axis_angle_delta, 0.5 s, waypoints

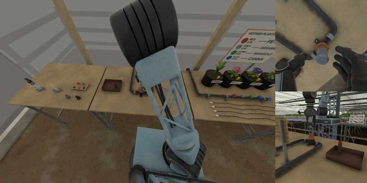R 582 251 144, 0 0 -100, -77 -64 0, 86, tips 0 -55 176, 30 53 178, 0 54 178, -30 53 178. Camera 12 213 816, 58 8 -81, 13 -99 0

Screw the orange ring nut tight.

position: 0.1 -0.1 10.0; rotation: -0.66 0.74 -0.10 0.3; gripper: 8.5; thumb: 0.0 0.0 0.0; index: 0.0 0.0 0.0; middle: 0.0 -0.1 0.0; ring: 0.0 0.0 0.0
